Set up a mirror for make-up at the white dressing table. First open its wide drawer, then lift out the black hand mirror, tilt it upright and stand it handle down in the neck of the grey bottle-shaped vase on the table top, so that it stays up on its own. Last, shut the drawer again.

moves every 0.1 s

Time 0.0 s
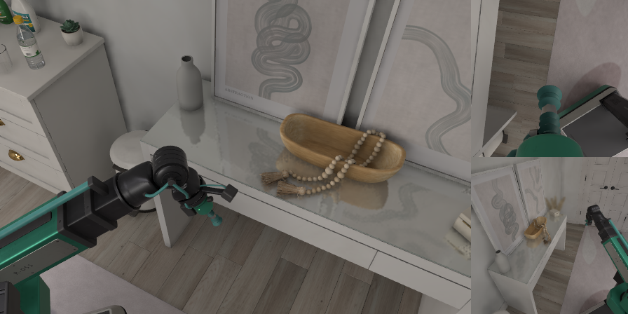C549 R492704374545589494491498400040e449673371

R500501500
R501505503502504502500
R503511507505509505500
R505518511507515509500
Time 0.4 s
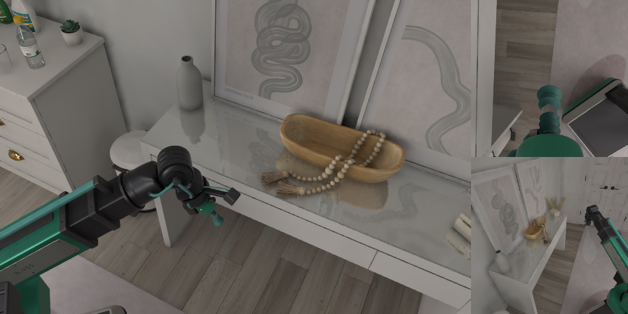C549 R493706376540592494482502402040e451674372

R506522514509520512500
R507524516511522513500
R507525517511523513500
R507526517511523513500
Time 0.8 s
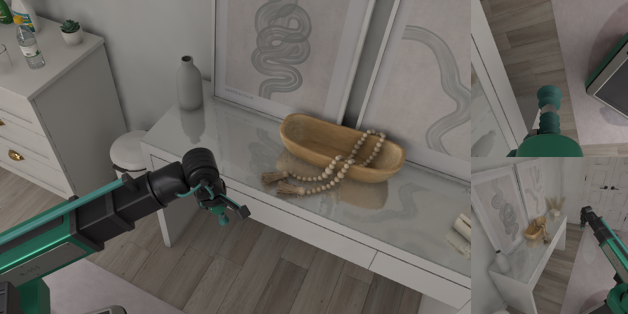C549 R495716383521598499451509414040e462679376

R507526517511523513500
R507525516511523514500
R507526516511523514500
R507525516510523514500
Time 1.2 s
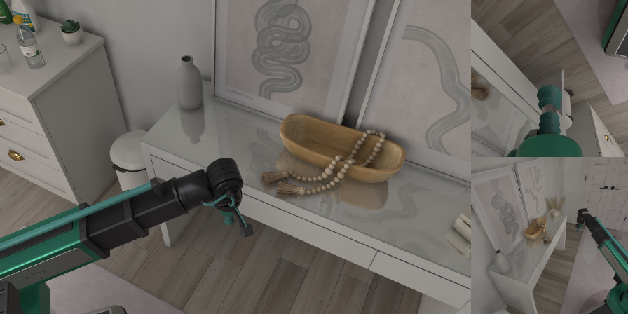C549 R498727390502599511423508437040e473686378

R507525517510523514500
R508525517510523515500
R508526516510523515500
R508525515509522515500
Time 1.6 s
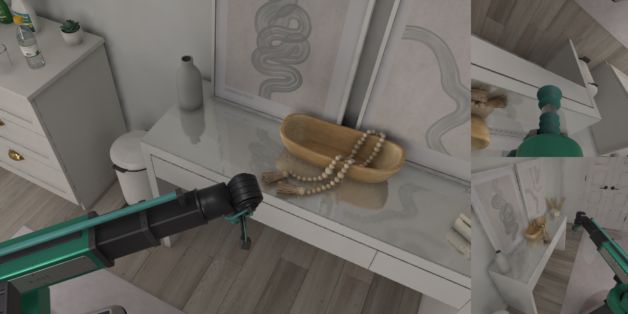C549 R502738397487596526406496466040e483696378

R508524515508522515500
R508525516509522516500
R508525515509522516500
R508525515508522516500
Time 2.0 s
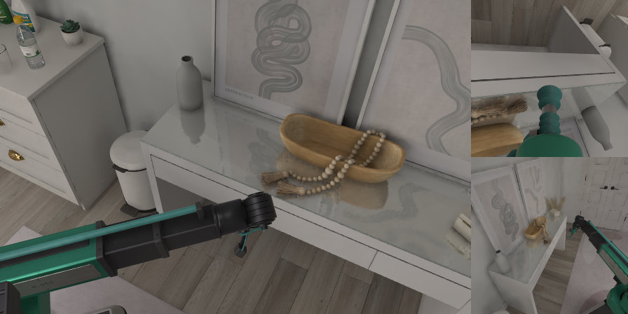C549 R505748404476587544403475496040e491708377

R508524515508521516500
R508525515508521517500
R509524513508521517500
R509524513508521518500
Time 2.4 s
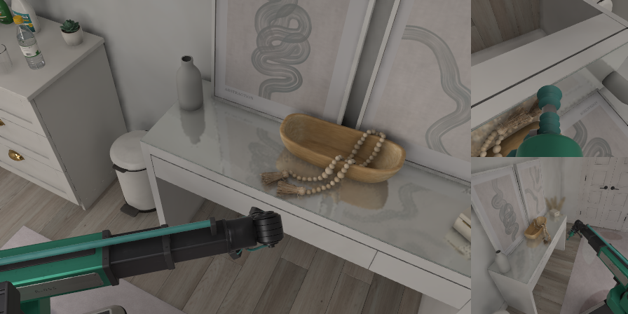C549 R508758410472574561415451521040e497722375

R509524513508520518500
R509524513508519518500
R509524512509520519500
R509524511509520520500
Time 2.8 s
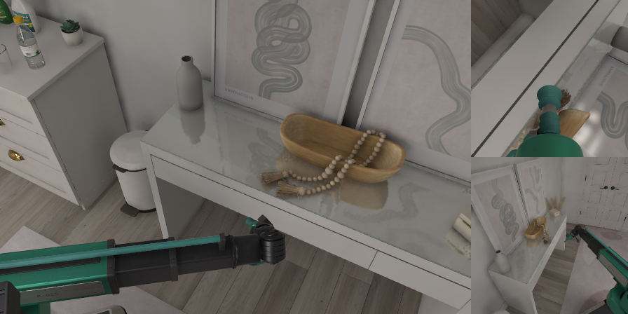C549 R512768415474558577441427535040e500737373

R509523511508518519500
R510523511508518520500
R510523510508518520500
R510523510509517520500
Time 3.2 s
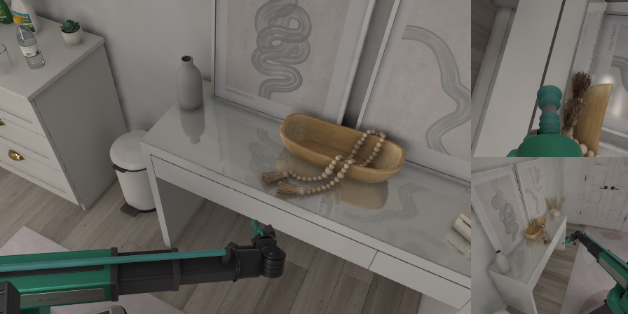C549 R516777420481541589475410536040e501752372

R510523510509517521500
R510523510509517522500
R509522509509517521500
R510521509510517521500
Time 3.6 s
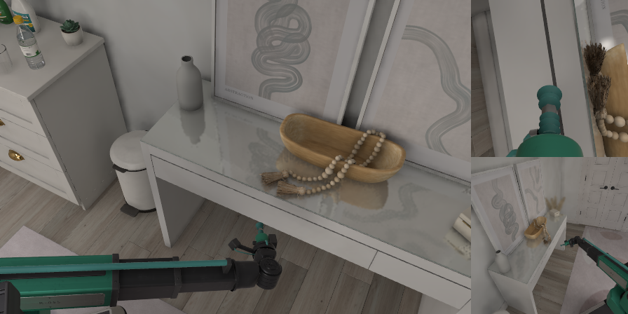C549 R520786424494525597513404525040e500767372

R510520508510516521500
R510520508510516522500
R509520508510516522500
R509519508511516522500
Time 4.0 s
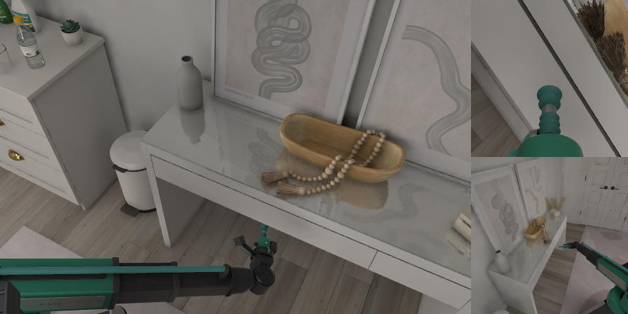C549 R525794427512511599547412504040e497780374

R509517508511515521500
R509515508511515521500
R509514509511515522500
R508512508511515522500
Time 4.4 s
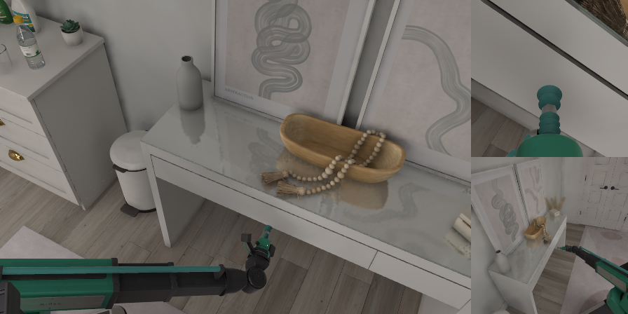C549 R529800431531502595570432479040e492789379

R507510508511514521500
R507507510509512517500
R507504513506509511500
R506502512503505506500
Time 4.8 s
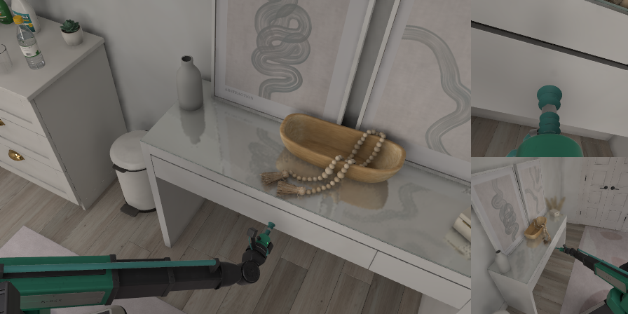C549 R531802436545500589578452460040e488793385

hold
hold
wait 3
R500502500
hold
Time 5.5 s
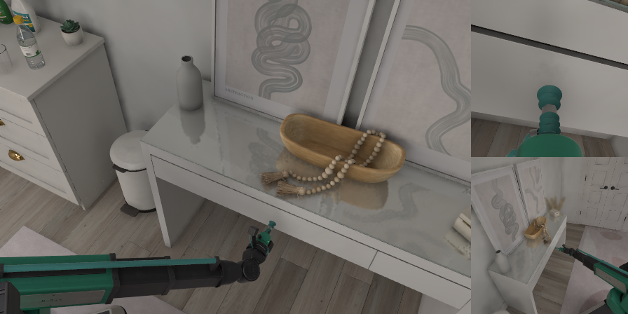C549 R532802436546500589579453460040e488793387

hold
R500501501500500500460
R503501507
R506501513
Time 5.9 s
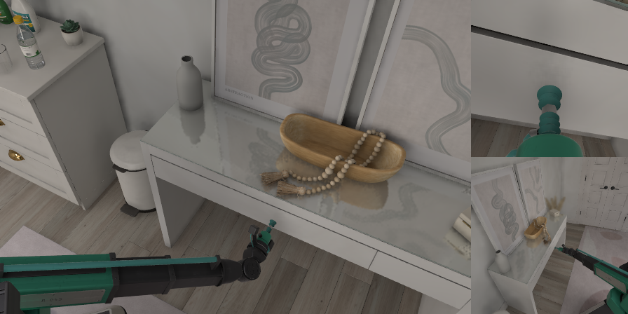C549 R533803438546500589579453460040e489793388

R508501515
R508501514
R507501512
R505501510
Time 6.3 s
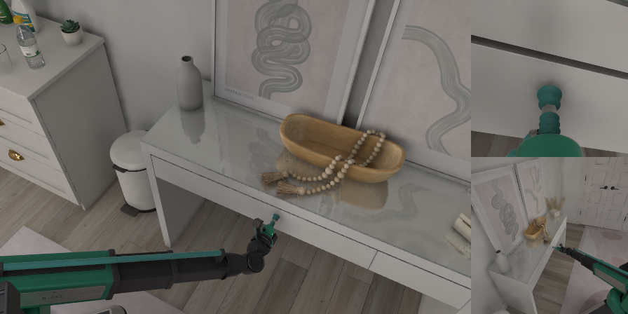C549 R536803444546500589579453460000e492793393

R504501508
R503500505
R501500503
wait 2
R499500497
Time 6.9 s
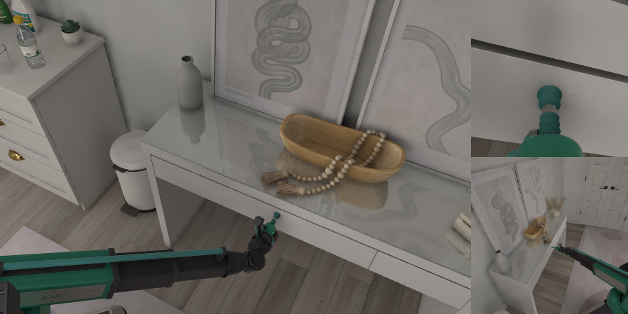C549 R536803445546500589579453460000e493794395

R495500491
R490500482
R486500475
R483500468
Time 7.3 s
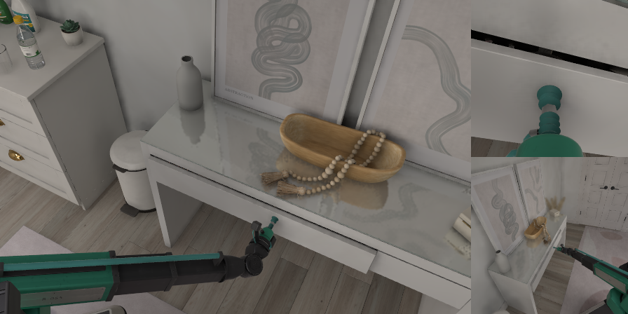C549 R533803440546500589579453460000e490793389

R480500463
R478501459
R477501457
R477501457
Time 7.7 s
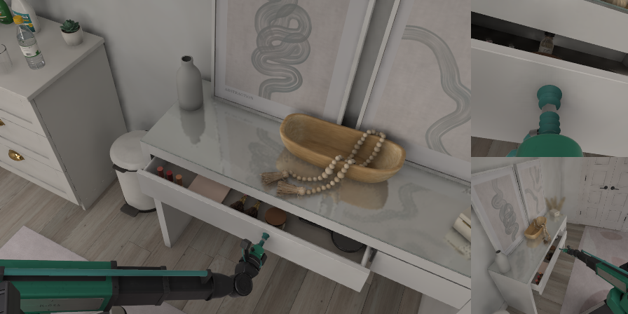C549 R525803423546500589579453460000e481793375

R477501458
R477501457
R478501458
R480501462
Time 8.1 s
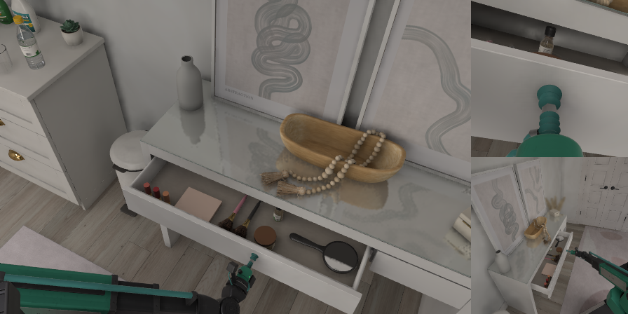C549 R516803404546500589579453460000e472792359

R483501467
R486501473
R488501478
R491501483
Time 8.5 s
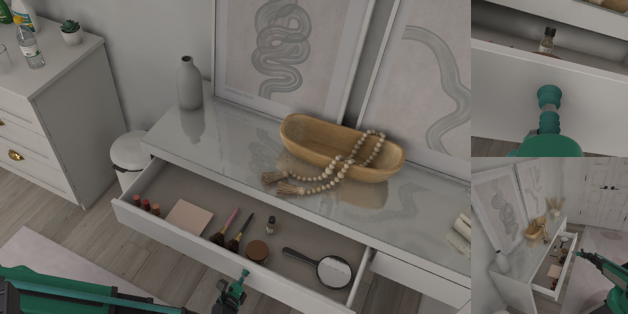C549 R509803392546500589579453460000e466791348

R494501488500500500530
R497501494
hold
hold
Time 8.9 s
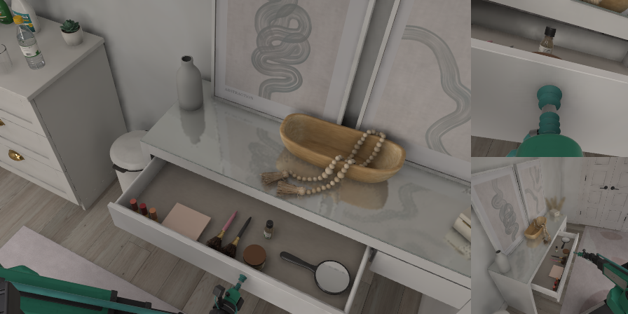C549 R508803389546500589579453460040e464791346

hold
hold
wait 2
R497500494499501502500
R495499487497502505500
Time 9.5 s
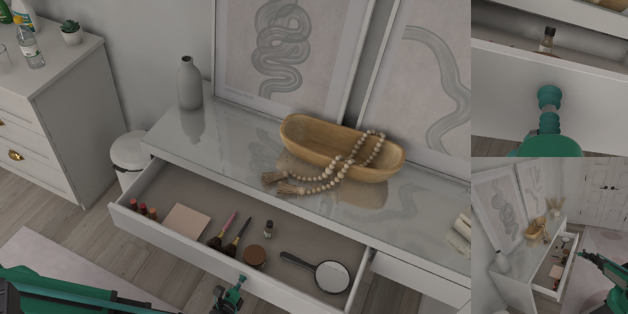C549 R507803388546501589579454460040e463791345

R497495485494504509500
R502491487492505512500
R506487488491506514500
R510485488491507515500
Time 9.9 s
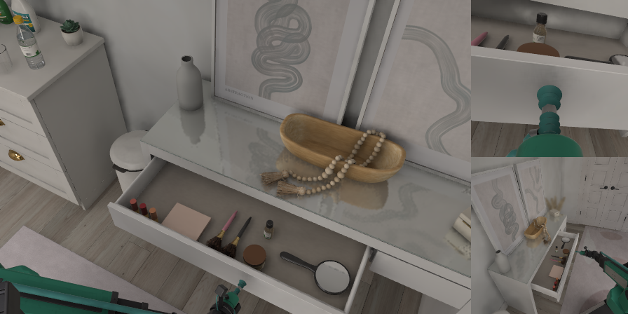C549 R508799382550518585583462459040e461780342

R514484490491508515500
R517483491491508515500
R521483493492509515500
R523485496492509514500
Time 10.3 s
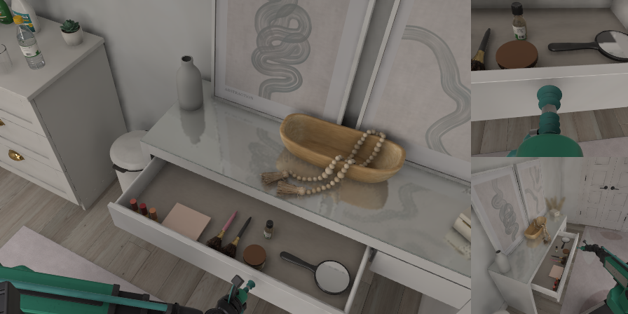C549 R515791378553540575585475453040e465765342

R527487501492509515500
R530491504492509515500
R533495507493509514500
R534498509493509514500
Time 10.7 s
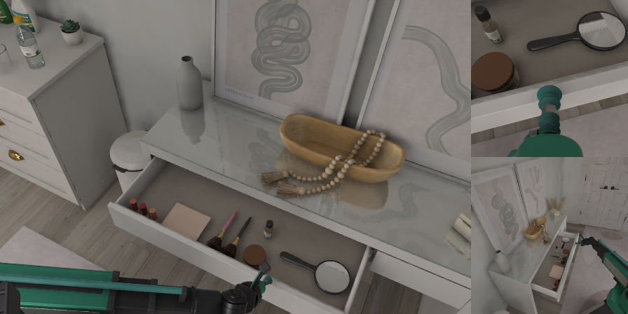C549 R527787380551559562582487445040e478754349

R537500511492510515500
R537503513492510515500
R536505513492510514500
R535506513492510514500
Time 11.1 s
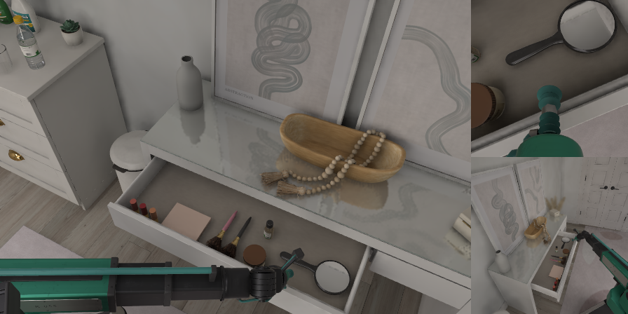C549 R542787385545576547576496435040e496748359

R534508513492510514500
R533509514492510514500
R531509513491510513500
R529510513491509513500
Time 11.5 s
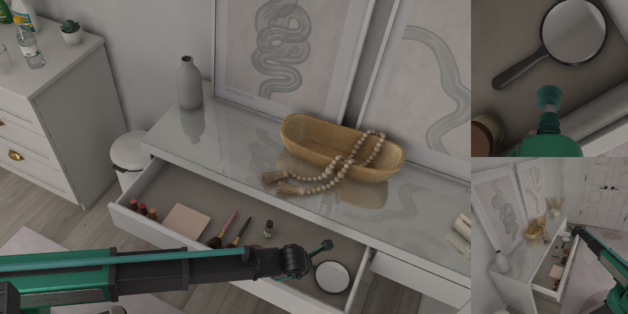C549 R556790391534589531565502424040e516746372

R528510511491509514500
R526510511491509514500
R523510510490509514500
R519510508491508513500
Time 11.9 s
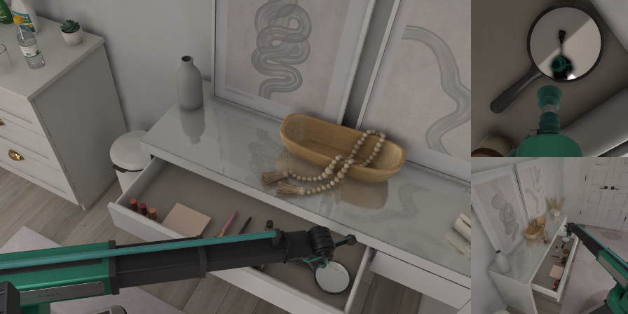C549 R568794396518597514554503416040e535746383

R515510507491508513500
R511510505491507512500
R507513503494505509500
R503515501497503505500
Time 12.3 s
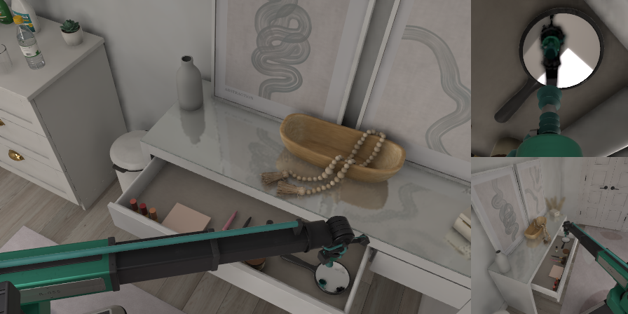C549 R573799398502600502545501411040e547749391

R501511500
hold
R499501500500500500500
hold
R500502501500500500460
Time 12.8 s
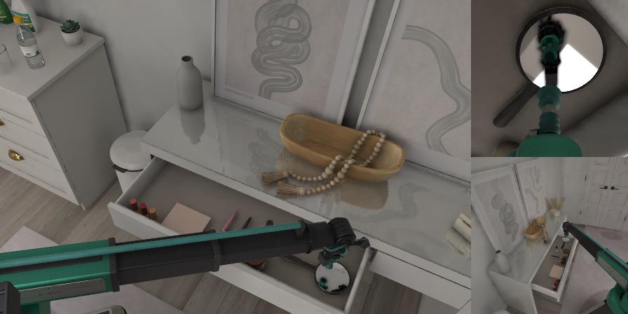C549 R573801398500600500544500410040e549751392

R500509500
R499517500
R499521499
R499520500
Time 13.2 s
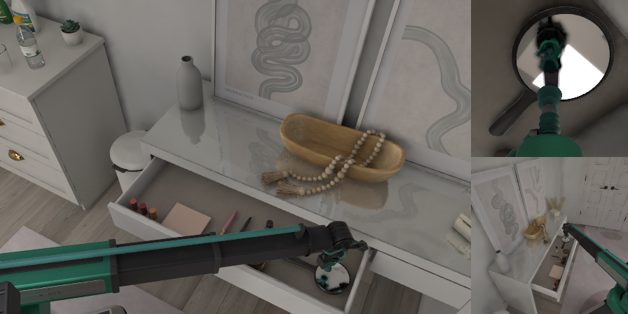C549 R572807398500600501544500410040e548756392

R500518500
R500516500
R500511500
R500507500
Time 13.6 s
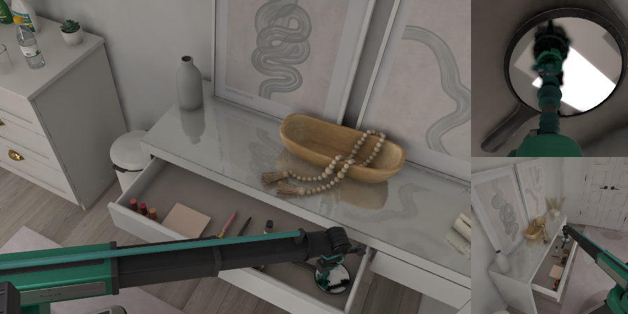C549 R572813398500600501544500410000e548762392

R500504500
hold
hold
R500492500
R500480500
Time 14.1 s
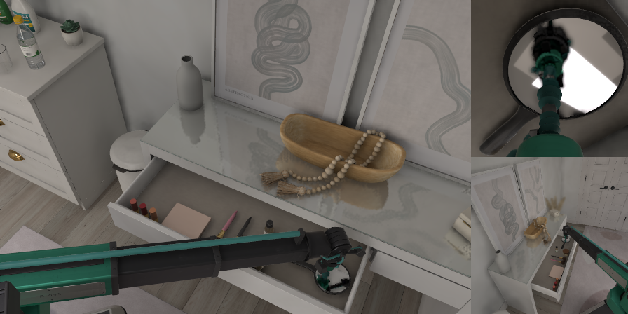C549 R572812398500600500544500410000e548761392

R498467501501499498500
R495460502502497495500
R489457507505494491500
R484457512507491488500
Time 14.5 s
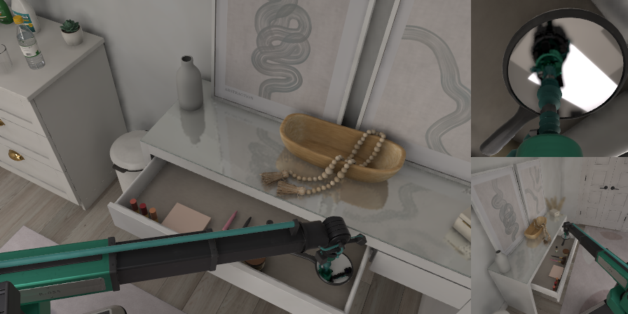C549 R570796399507600504548500412000e543747391

R479458518508489486500
R475459522508488485500
R473460527507489486500
R472461530507489487500
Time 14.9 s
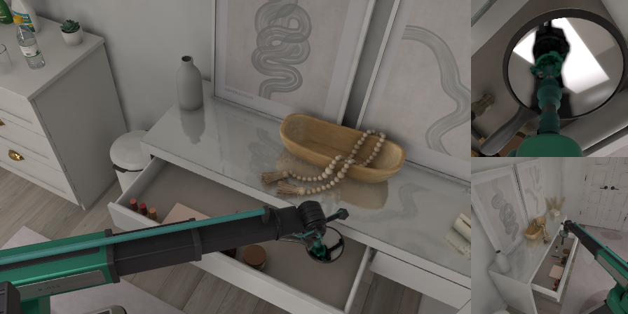C549 R560779408525595518562498421000e524733392

R472462534507489487500
R472464535507489487500
R473467536506489488500
R473468537506490489500
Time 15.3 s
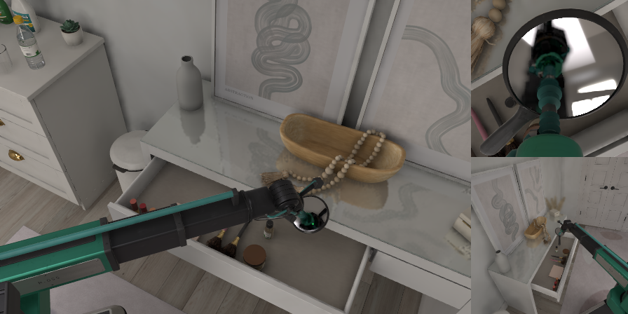C549 R548763422538587532573493432000e507723399

R472468539506490489500
R473468539505490490500
R473470540505489490500
R473469541505489490500
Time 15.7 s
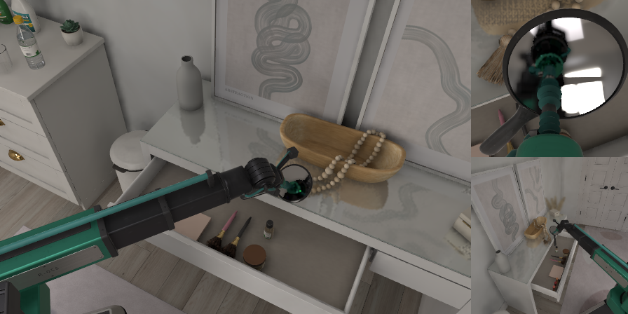C549 R537749439545578544581486443000e492715407

R474471539505490490500
R473470541505490490500
R473471541505490490500
R474471541505490490500
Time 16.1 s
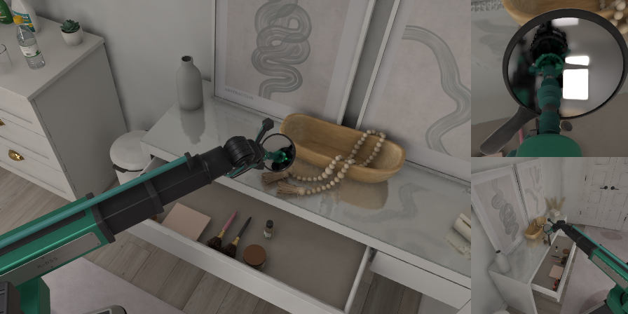C549 R525737456548567556586478454000e480708417

R474471541505490490500
R474472540505490490500
R473472541505490490500
R473471542505490490500
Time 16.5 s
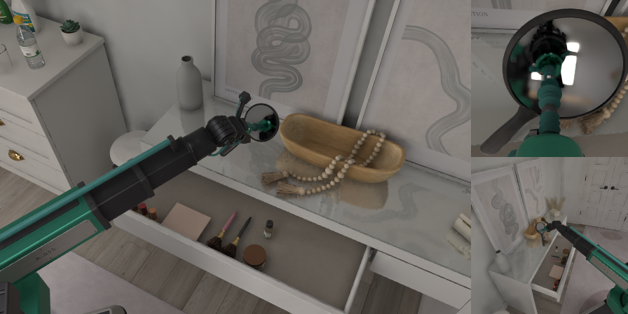C549 R514724473548556568588468464000e470702427

R473472542505491491500
R474473541505491491500
R473473541505490490500
R472473542505490490500
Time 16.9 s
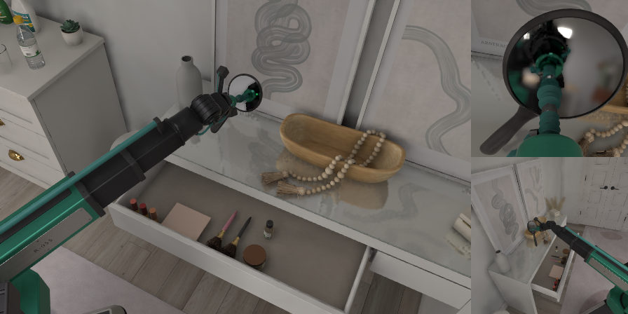C549 R502712491545544577587457474000e462697438

R472473543505491490500
R473473543505491490500
R472474543505491489500
R472475543505491489500
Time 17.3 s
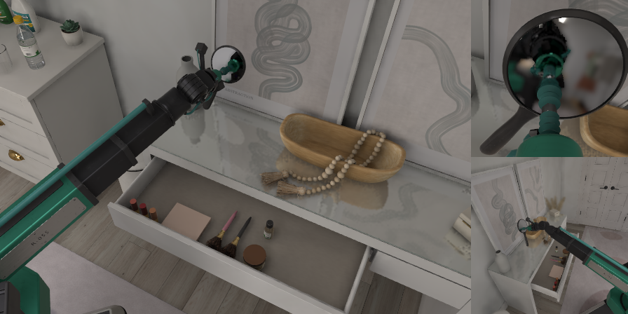C549 R490700509540532586582446481000e454692450

R471476543505491490500
R472477542506491490500
R471478544506490489500
R471480544506491489500
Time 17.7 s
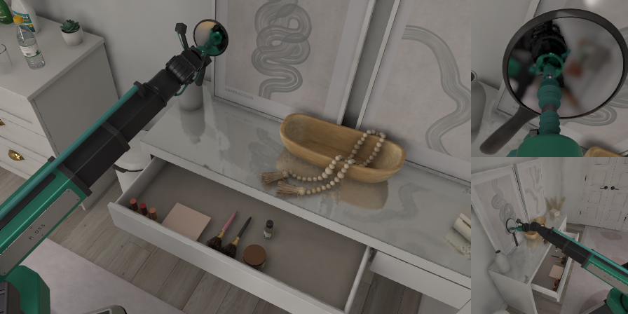C549 R478690527532519593575435487000e447688463

R470482545506491489500
R470484544506492490500
R471488543506492490500
R472492540505492490500
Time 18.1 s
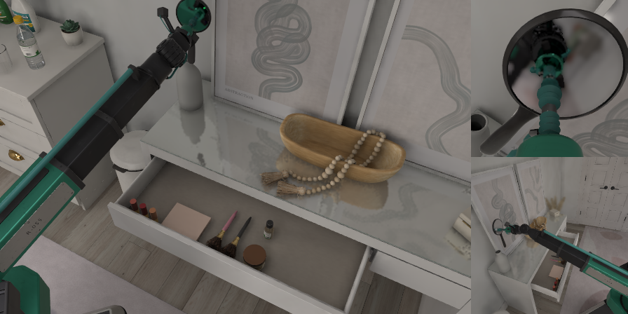C549 R465683546523507597566425490000e440687479

R476496534504494491500
R483499525504496494500
R491500513502497497500
hold
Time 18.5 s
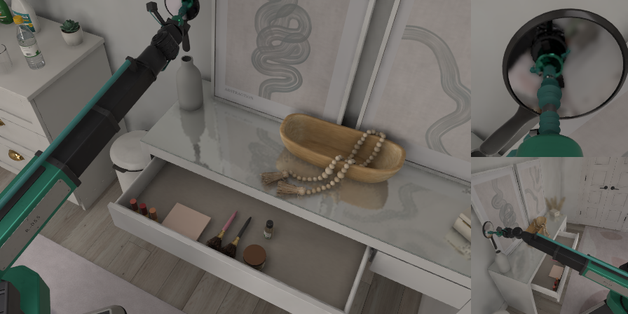C549 R457682557517500599559420490000e437688488

hold
hold
R500508499500501500500
R500514498
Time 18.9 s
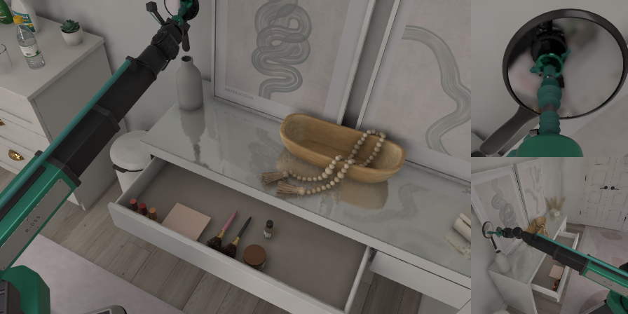C549 R457683557517500599559420490000e437689488

R499516498500501500500
R500514498
R500514499
R500514500
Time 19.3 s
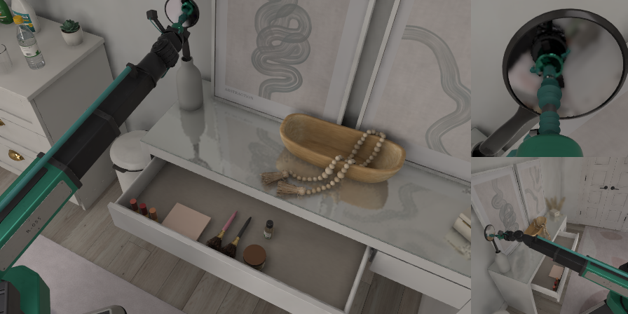C549 R457689556517500598559420490000e436694487

R500514500
R500515500
R500518500
R500521500
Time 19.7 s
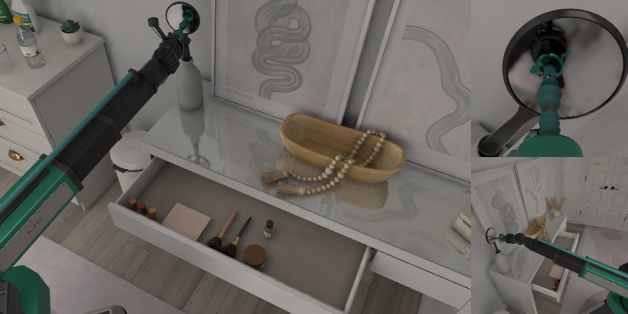C549 R457695556517500598559420490000e436700487

R500525500
R500529500
R500531500
R500530500
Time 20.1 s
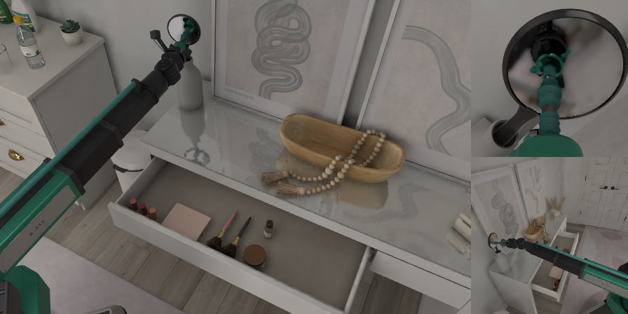C549 R457706556517500598559420490000e436710487

R500528500
R500524500
R500520500
R500516500
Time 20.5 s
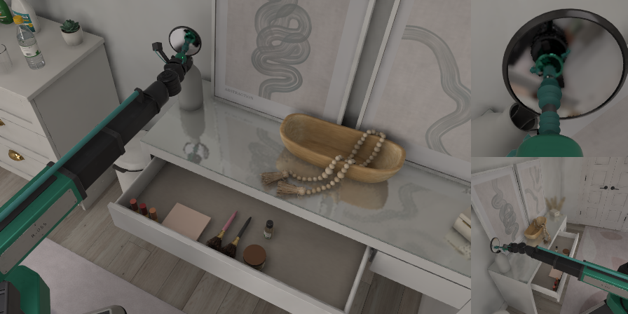C549 R457716556517500598559420490000e436719487

R500512500
R500508500
R500504500
hold
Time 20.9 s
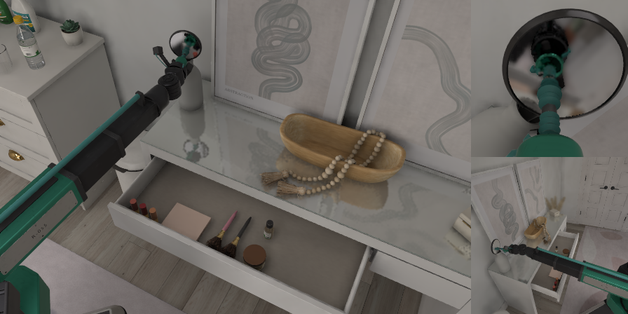C549 R457719556517500598559420490000e436721487

hold
R500503501500500500530
hold
hold
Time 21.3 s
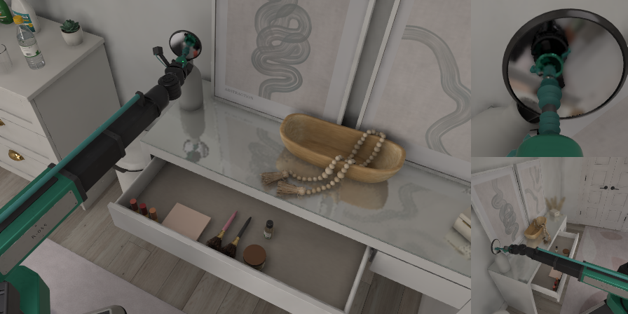C549 R457720556517500598559420489040e436721487

hold
hold
hold
hold
